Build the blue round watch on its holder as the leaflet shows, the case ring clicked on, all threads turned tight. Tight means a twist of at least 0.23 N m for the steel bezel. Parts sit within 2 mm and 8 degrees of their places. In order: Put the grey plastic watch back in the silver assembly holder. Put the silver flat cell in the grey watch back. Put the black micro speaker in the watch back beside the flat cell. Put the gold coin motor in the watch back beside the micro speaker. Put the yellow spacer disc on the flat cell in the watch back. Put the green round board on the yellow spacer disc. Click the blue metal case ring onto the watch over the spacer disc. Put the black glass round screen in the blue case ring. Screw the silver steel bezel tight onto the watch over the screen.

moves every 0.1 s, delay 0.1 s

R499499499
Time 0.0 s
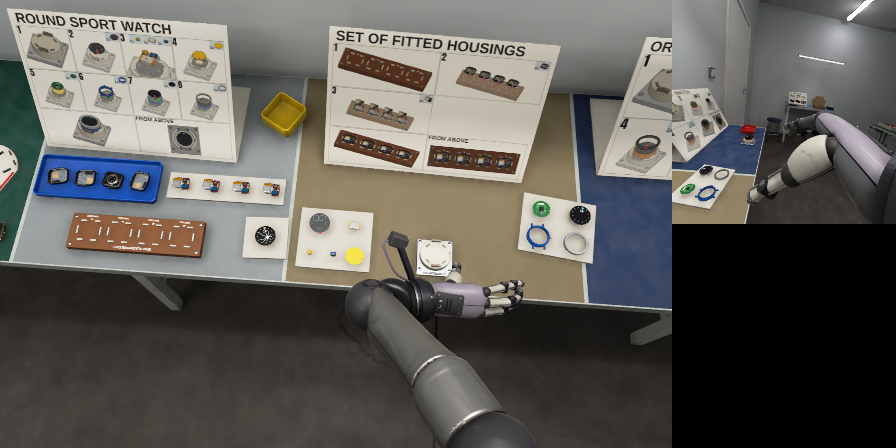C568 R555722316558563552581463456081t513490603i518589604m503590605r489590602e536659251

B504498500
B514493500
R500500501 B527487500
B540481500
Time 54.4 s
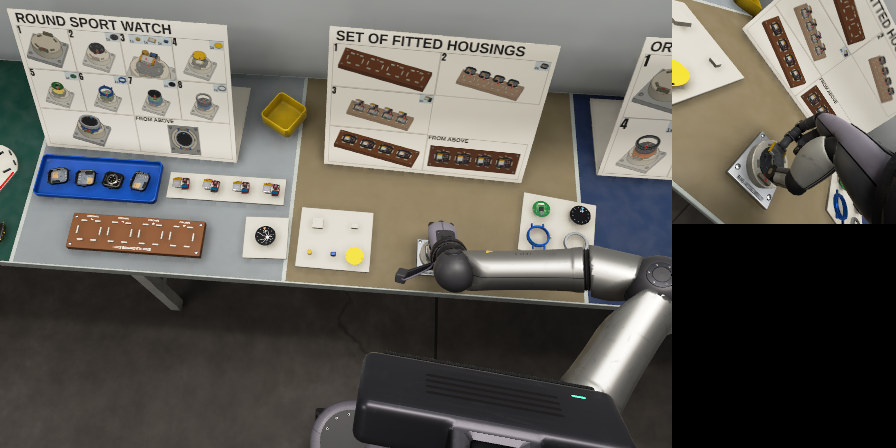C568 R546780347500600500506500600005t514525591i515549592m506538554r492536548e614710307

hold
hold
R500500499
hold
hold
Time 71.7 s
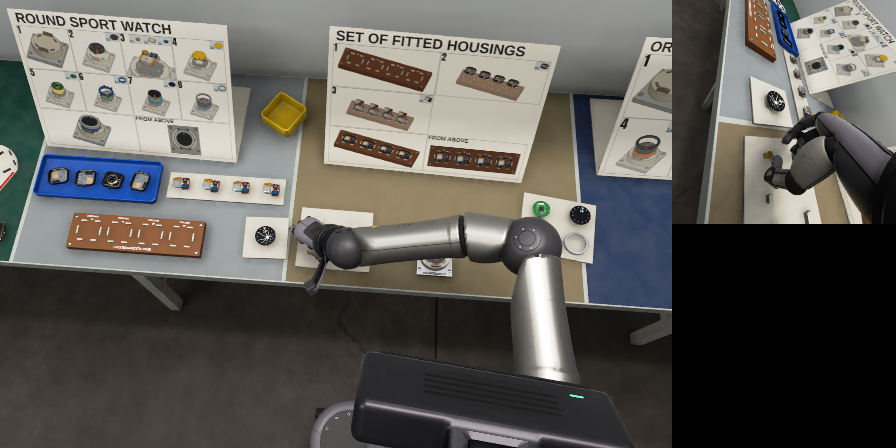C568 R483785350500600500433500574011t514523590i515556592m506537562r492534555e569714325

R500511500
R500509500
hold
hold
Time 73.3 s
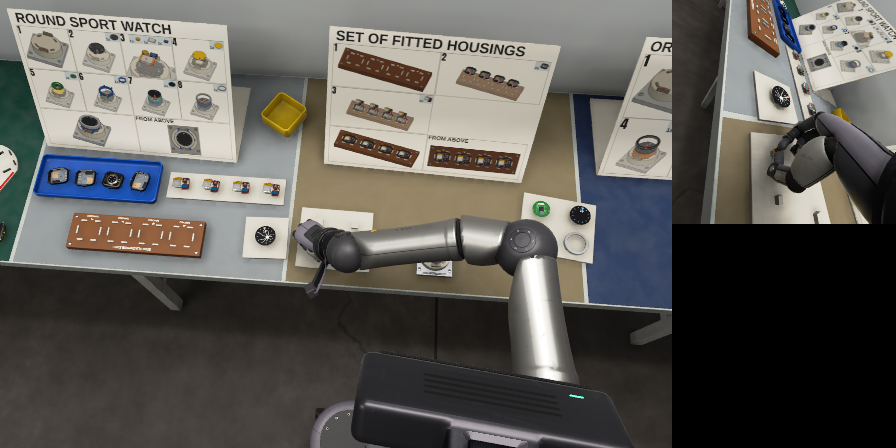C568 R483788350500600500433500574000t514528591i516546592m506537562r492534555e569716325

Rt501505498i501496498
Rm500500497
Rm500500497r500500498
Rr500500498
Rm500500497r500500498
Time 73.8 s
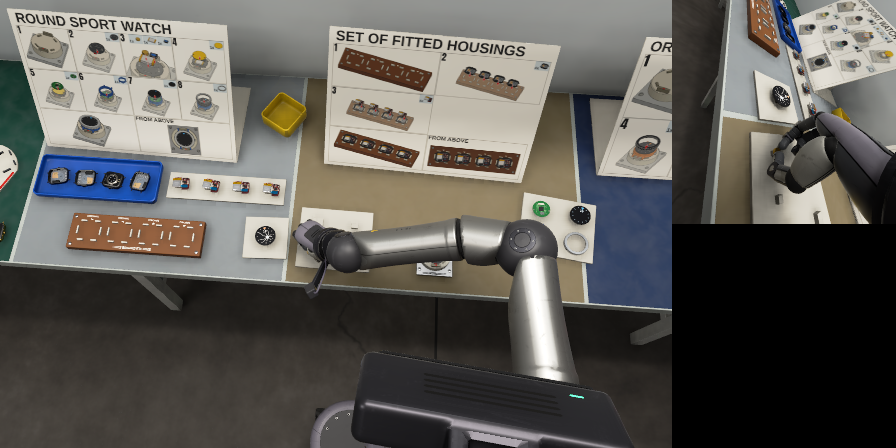C568 R483788350500600500433500574000t515529591i516546592m506537557r492534551e569716325

hold
Rm500500498r500501498
R499497499
R501493499
R507489499
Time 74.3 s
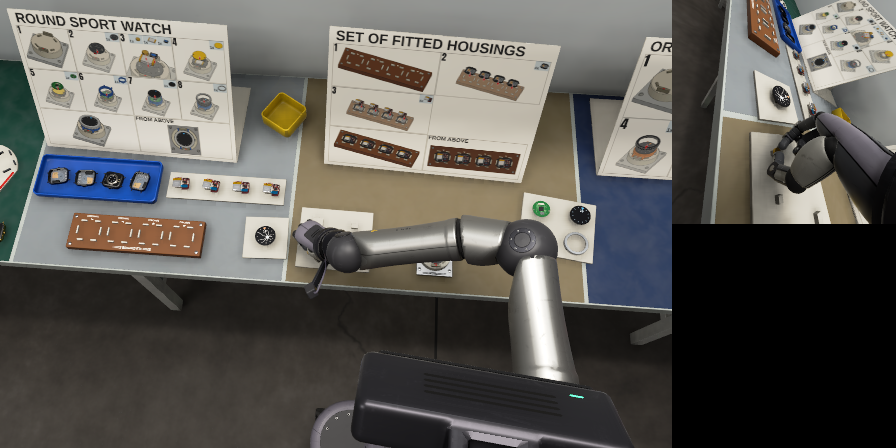C568 R483787350500600500433500574000t515529591i516546592m506537555r492535549e569715325

R517485500
R531485500e531491497
R543485500
R555487500
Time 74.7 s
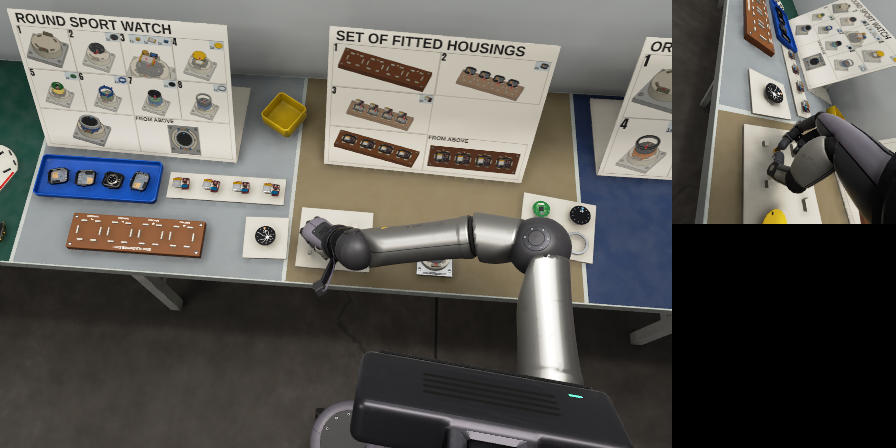C568 R491783350500600501433500574000t515529591i516546592m506537555r492535549e577712324

R562489500500501500500
R566490500
R568492500499501500500
R569494499e559493470
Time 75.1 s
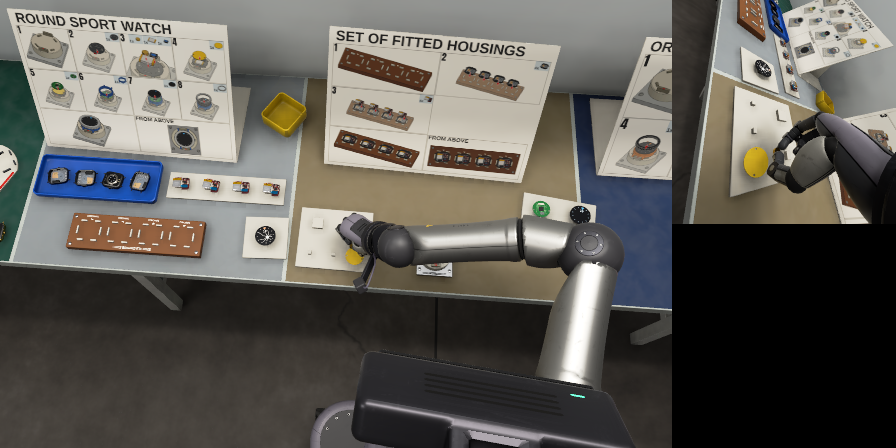C568 R510780350500600501434499575000t515529591i516546592m506537555r492535549e594708319

R569496500e559495465
R567497499
R563499500500501500500
R555501499
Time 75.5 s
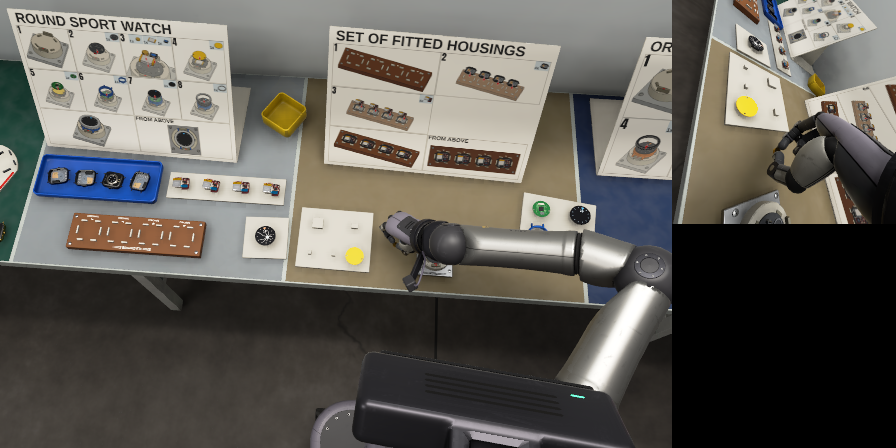C568 R531779351499600500434499575000t515529591i516546592m506537555r492535549e612707308

R546503500
R533505499
R523507500
R513505500499501499500
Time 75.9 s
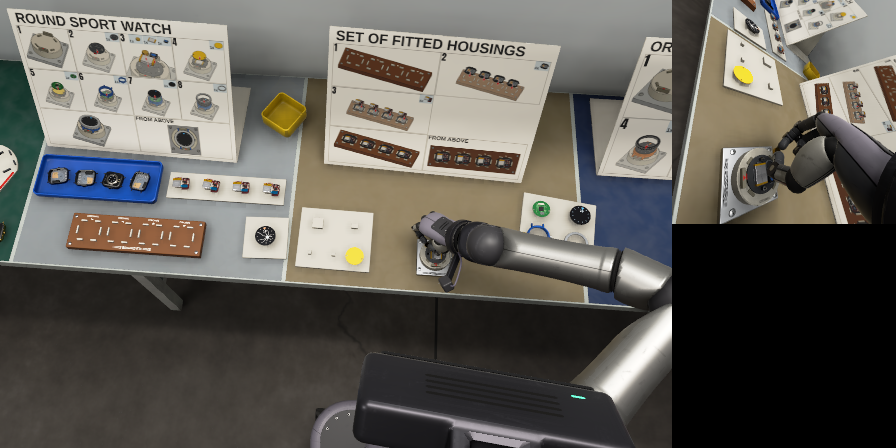C568 R543781351499600500434499576000t515529591i516546592m506537555r492535549e620707300

R506503500
hold
hold
hold
R499502499501500500500
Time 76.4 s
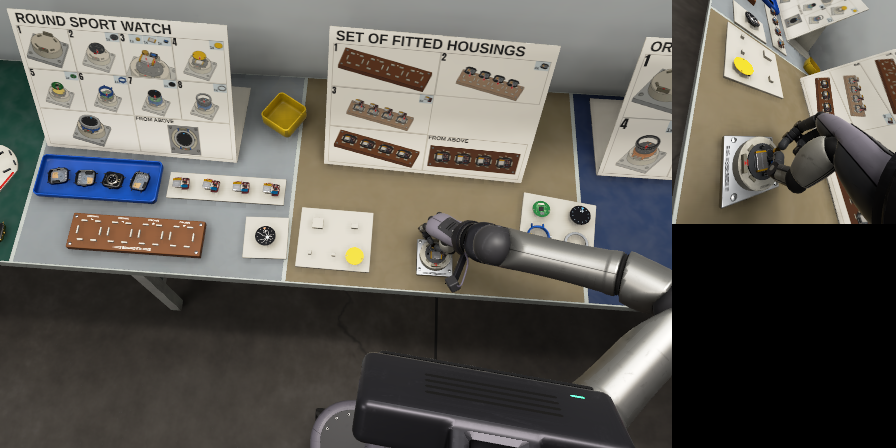C568 R545782351500600500435500576000t515529591i516546592m506537555r492535549e620707300

R499505500
R499507499
R499507500
R499506500
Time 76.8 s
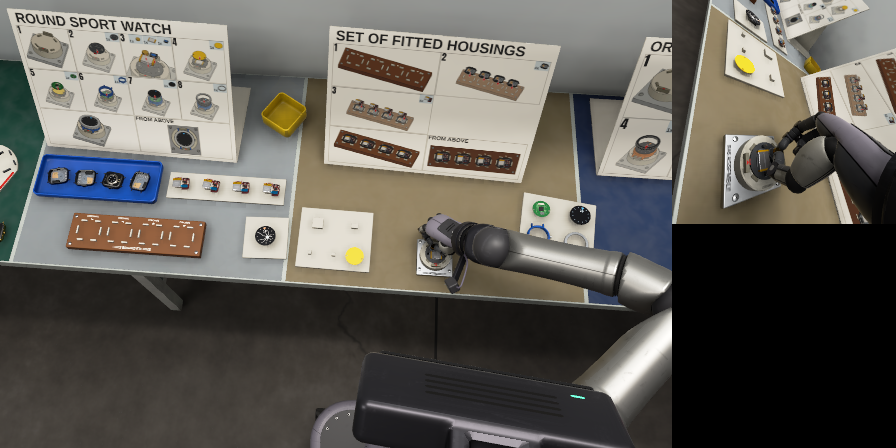C568 R545783351500600500435500576000t515529591i516546592m506537555r492535549e620708300

R499505499
hold
hold
hold
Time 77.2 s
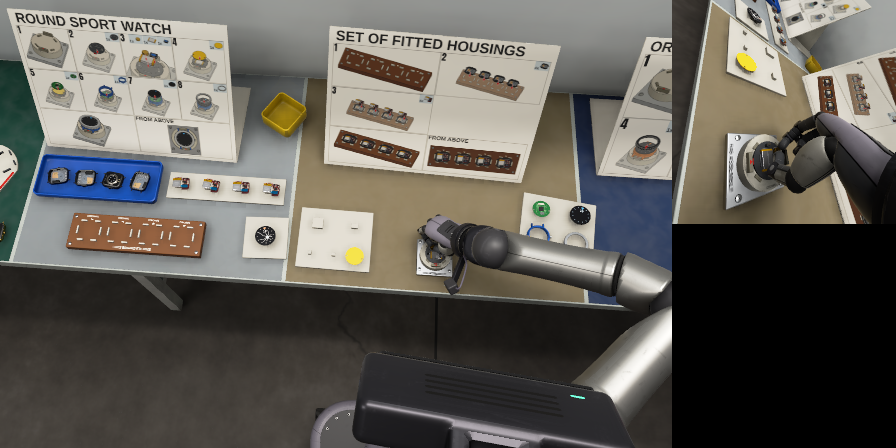C568 R545784351500600500435500576000t515529590i516546592m506537555r492535549e620709300

hold
Rt501502499i500498498
Rt500500501i500499500
Rt500498500i500501500
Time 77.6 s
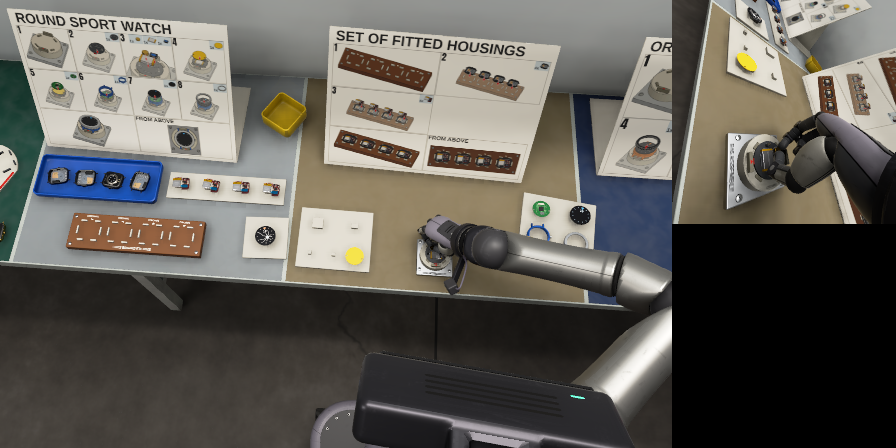C568 R545784351500600500435500576000t515529590i516546592m506537555r492535549e620709300

Rt500496500i500503500
Rt500495501i500504500
R499500500t500496501
Rt500496501i500502500
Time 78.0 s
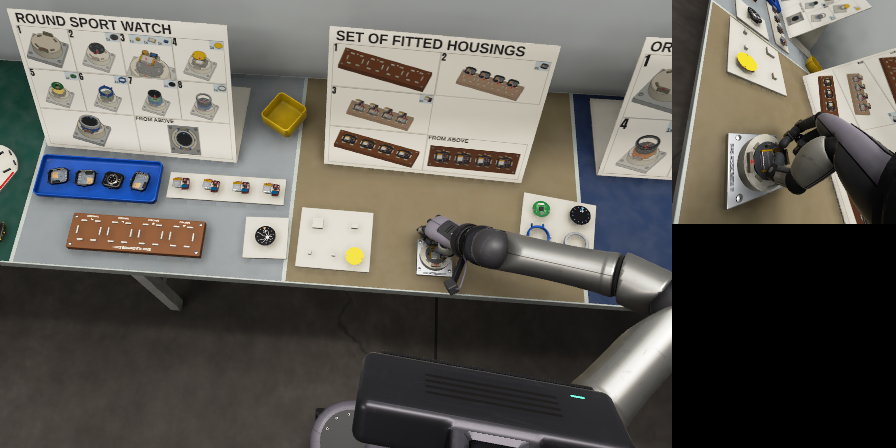C568 R545784351500600500435500576005t514526590i516550592m506537555r492535549e620709300

hold
hold
Rt500497501
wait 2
R500497500
R500494499
R499488497500503500500
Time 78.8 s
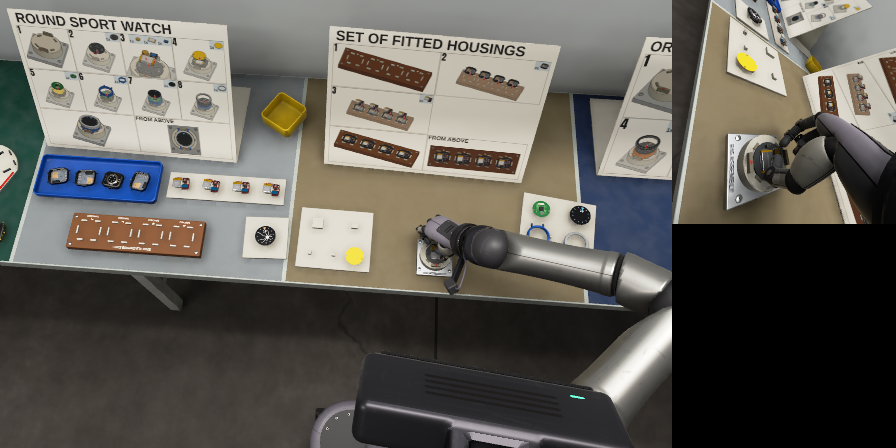C568 R545784351500600500435500576008t515523590i516551592m506537555r492535549e620709300

R496483495500507500500t500501500i500502500m500500502r500500502
R494481491500514500500t500504500i499502500m500500505r500499504
R493482489500519500500r500499505
R494485489500520500500m499500505r500499504
